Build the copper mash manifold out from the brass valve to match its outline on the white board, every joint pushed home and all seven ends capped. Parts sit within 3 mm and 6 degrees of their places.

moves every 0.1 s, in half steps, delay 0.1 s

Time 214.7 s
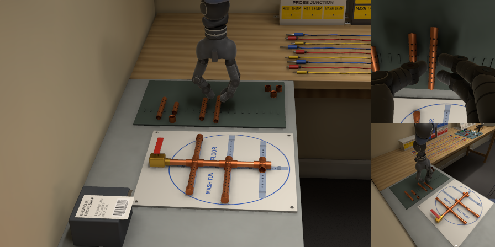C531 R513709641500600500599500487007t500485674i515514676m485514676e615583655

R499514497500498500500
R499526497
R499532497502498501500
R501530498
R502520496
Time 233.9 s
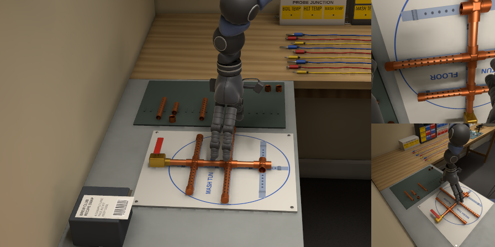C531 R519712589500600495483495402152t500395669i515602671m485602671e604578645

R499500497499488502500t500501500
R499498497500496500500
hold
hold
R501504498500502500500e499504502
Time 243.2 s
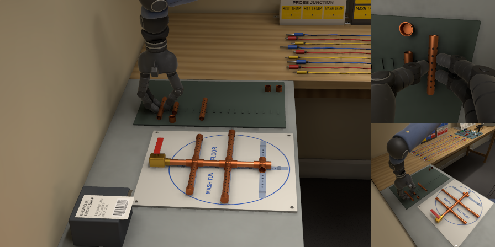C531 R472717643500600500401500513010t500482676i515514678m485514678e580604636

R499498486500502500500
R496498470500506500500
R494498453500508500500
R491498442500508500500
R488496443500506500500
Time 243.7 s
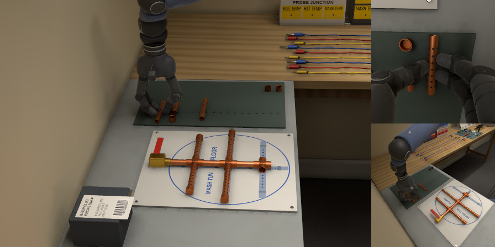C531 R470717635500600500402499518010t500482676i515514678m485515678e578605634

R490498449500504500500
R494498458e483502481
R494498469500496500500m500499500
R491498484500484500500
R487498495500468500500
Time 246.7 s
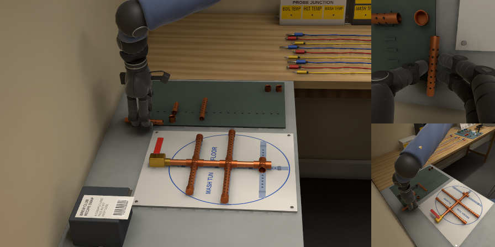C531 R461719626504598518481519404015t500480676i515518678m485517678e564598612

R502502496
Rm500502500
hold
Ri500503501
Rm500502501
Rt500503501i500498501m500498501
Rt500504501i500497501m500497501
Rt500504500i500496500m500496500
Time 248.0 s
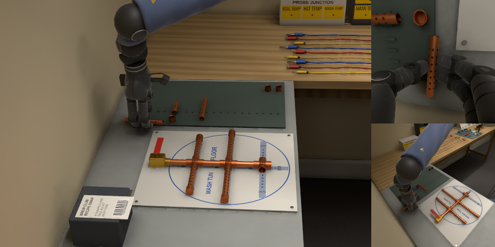C531 R461719626504598520481520404009t500483676i515515678m485514678e563599611

Rm500487495
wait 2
R501492498
R501480498
R504462497493508505500
R507452499485518510500
R513456505471532516500
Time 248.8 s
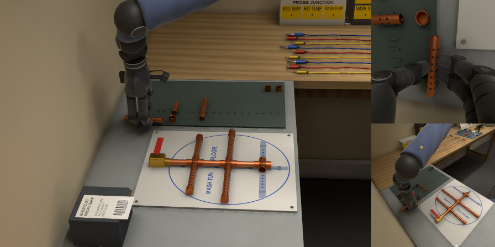C531 R461713626501599515475515404008t500484676i515515678m485515678e567596616

R516470504460544519500e570514600
R518480510451552519500e581534613
R519482506446554516500
R523482508441554511500
R523482508437554506500
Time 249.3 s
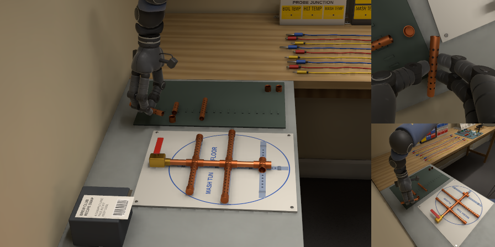C531 R465708626487597480440477423008t500484676i515515678m485515678e588604644

R525484509433552502500
R526486507430550498500
R526488507429548493500
R525490505427544487500
R525490505426538482500
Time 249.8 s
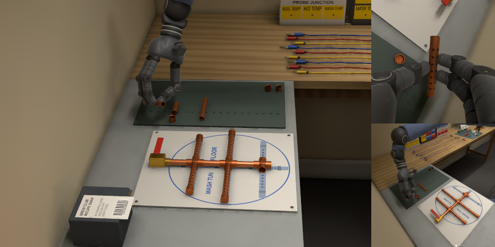C531 R471703628469570435415450486008t500484676i515515678m485515678e610632664

R525492505423534478500
R525492505422528475500e536622509
R525494505421524473500e530620500
R523492504426518473500
R522496501432510474500
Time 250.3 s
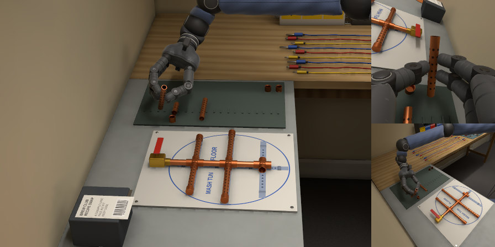C531 R476700629462531413408475531008t500484676i515515678m485515678e621661667

R519496499447506480500
R518494496464502487500
R514492496479500493500
R506494497
hold
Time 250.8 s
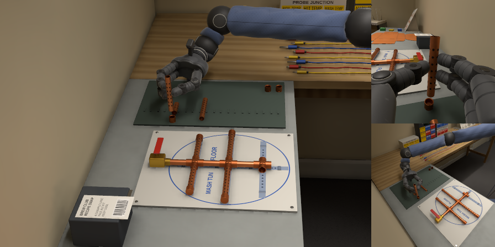C531 R481698630461505408408500539008t500484676i515515678m485515678e623674665

hold
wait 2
Rt500517493i500486494
R501498494
hold
hold
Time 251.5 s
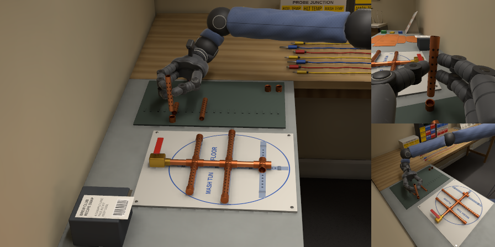C531 R481699629461504408408500539008t500484676i515515678m485515678e623675665

R502496496
hold
R502498496
R503508499501502503500
R503518499
R503520499
R501512498
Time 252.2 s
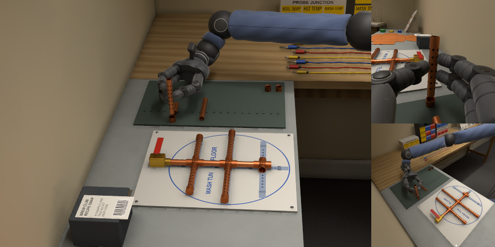C531 R481702630460504408408499540008t500484676i515515678m485515678e623676664

hold
R502498496
hold
hold
R500498496
R498500495
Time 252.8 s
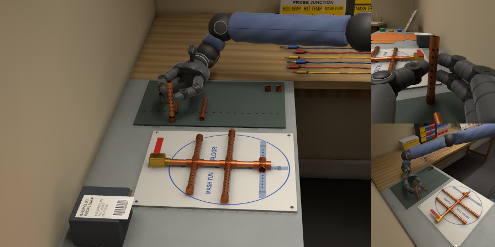C531 R481703630460504408408499540008t500484676i515515678m485515678e623677664

R498502495500498500500
hold
R502500496
R502502496
R502502496
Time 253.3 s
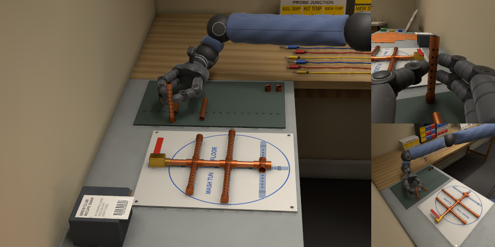C531 R481704630461504408408499539008t500484676i515515678m485515678e622676664

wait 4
R500498496
hold
R500500496
hold
R502500496
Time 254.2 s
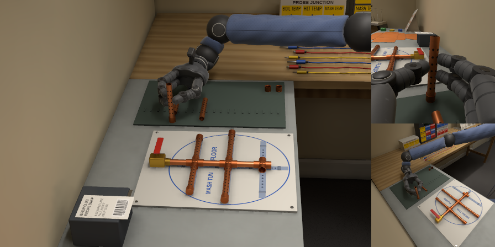C531 R481705629461504408408499539008t500484676i515515678m485515678e622676664

hold
hold
hold
R500500496
R500502496
R497502496
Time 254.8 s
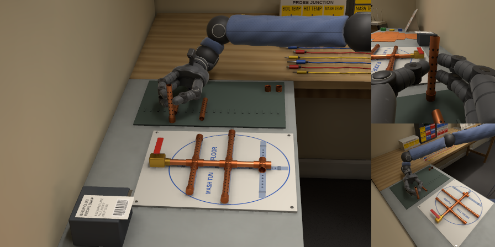C531 R481706629461504408408499539008t500484676i515515678m485515678e622676664

R495500497
R487498499
R479498500
R468496500
R458498502
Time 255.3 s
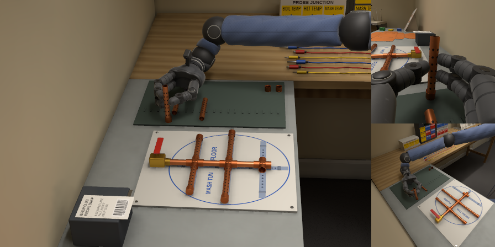C531 R476707630461504408408499539008t500484676i515515678m485515678e615673661

R454496504
R455498503
R463496500
R472496501
R484496500
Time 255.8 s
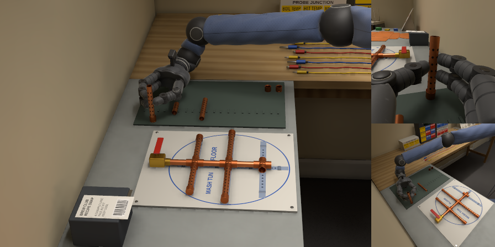C531 R465707632461504408408499539008t500484676i515515678m485515678e601666655

R492494498
R500490496
R502484496
R502478496
R500474496
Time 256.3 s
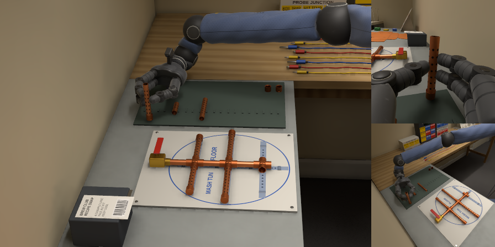C531 R464704632461504408408499539008t500484676i515515678m485515678e600665654

R501474494
R503474495
R502478496
R502482496
hold
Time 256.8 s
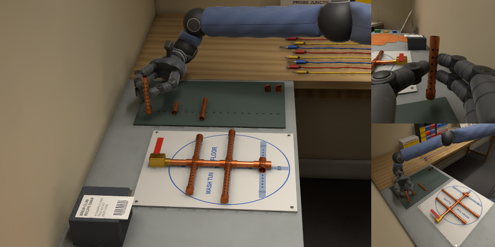C531 R464699632461504408408499539008t500484676i515515678m485515678e601663656

hold
hold
hold
R500486496
R502474492502500501500
R512464482505500503500
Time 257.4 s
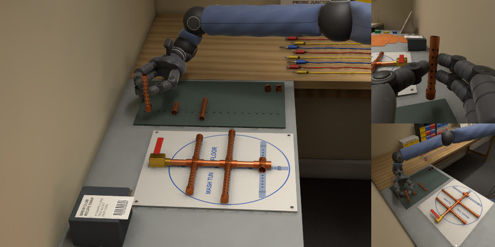C531 R464696631461505408408498539008t500484676i515515678m485515678e602663656

R526462469510500508500
R542474452526496523500
R552488439541492541500
R553498433553488550500e577488542
R551502437556486552500e569470540
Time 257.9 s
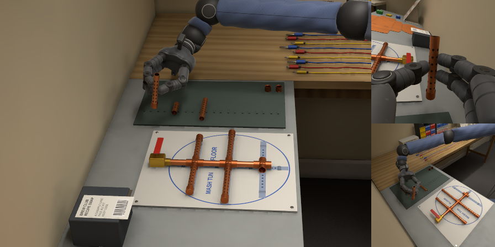C531 R476693618462522410412461527008t500484676i515515678m485515678e620666666

R548504438556480552500e553452532
R549506440556476552500e542444528
R547508439555472549500e531436522
R550508438555470549500
R548506438555464546500
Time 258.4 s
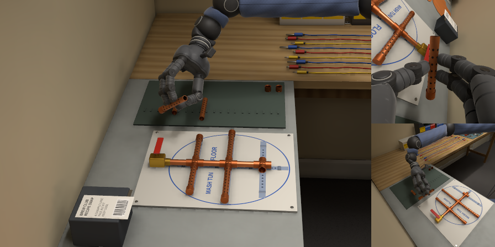C531 R487696605465546418436425486008t500484676i515515678m485514678e632652673

R549506440554462543500
R547504439553458541500
R547506439551456540500
R545506438550452537500e486430497
R547508439548448533500e478426490
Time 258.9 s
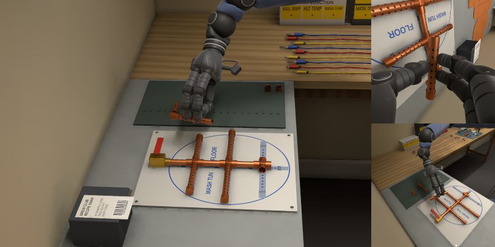C531 R501699589472571435487430430008t500484676i515515678m485514678e633636675

R546506437547446531500t500516493i500486494m500486494
R548508437546444528500
R547506439546440525500
R546508437545438522500
R546508437542438519500e442426461
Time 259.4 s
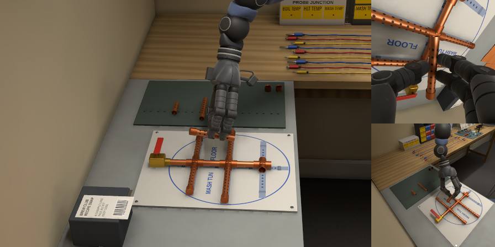C531 R512702575480586453538463415008t500484676i515514678m485514678e624618670

R546508437541436516500
R545506438539434512500
R546510437538432510500
R545510438537430504500e420432433
R546512437536430501500e415432421
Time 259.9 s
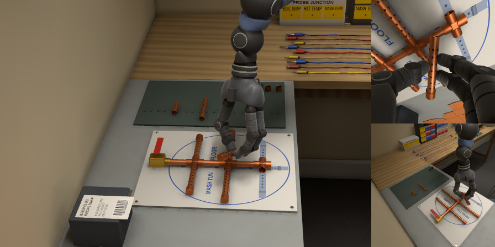C531 R524706560491597477584495446008t500484676i515514678m485514678e606599656

R547516435533432498500e414440416
R547522435528438495500e417458418
R540530449518458496500e436484437
R529536464510478499500
R516532484504492497500
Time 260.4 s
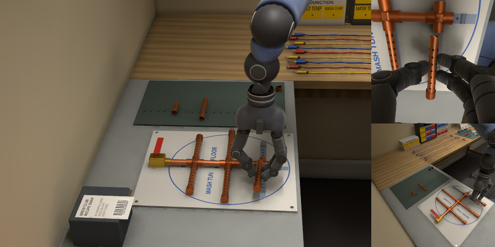C531 R535713547499600496599501488008t500484676i515514678m485514678e588590639

R506522494501498498500
R500512496
hold
hold
hold
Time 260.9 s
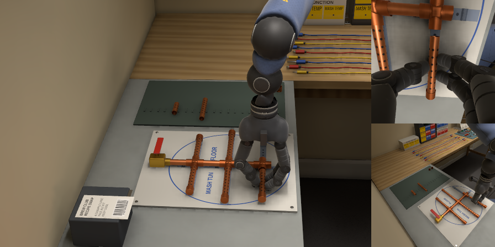C531 R536717546499600496599500489008t500484676i515514678m485514678e586592638

hold
hold
R500498500
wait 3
R500498500
R501502503
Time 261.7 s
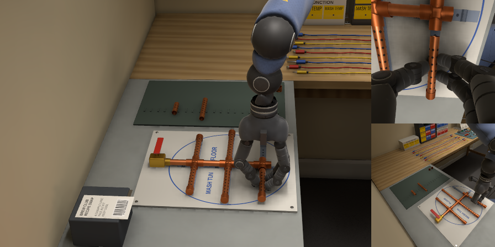C531 R536717547499600496599500489008t500484676i515514678m485514678e587593638

R500504504
R500502504
R500500504
R502498505
R503498504
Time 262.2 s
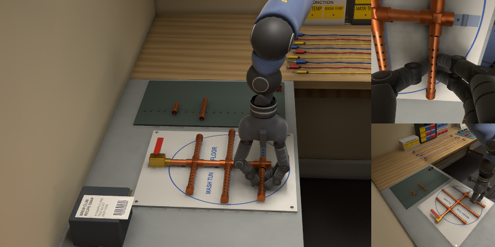C531 R536718549499600496599500489008t500484676i515514678m485514678e587593639

R501498503
R501498503
R501498503
R503498504
hold
